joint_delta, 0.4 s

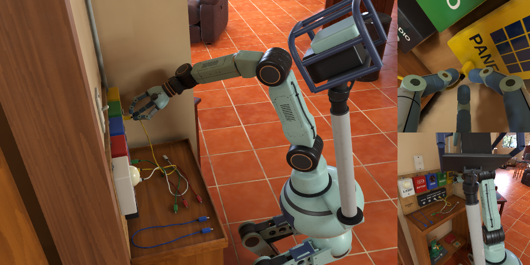R joints 38 2 98 79 40 -25, 594 -240 216, 87 4 -49, 26 -88 39, 16, tips 0 -16 147, 13 8 146, -14 8 147. Torso joints 19. Base. Camera 589 1074 966, -15 -82 -55, -98 21 -5

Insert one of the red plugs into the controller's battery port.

R509488517505508490501t500498499i502501500m499500499
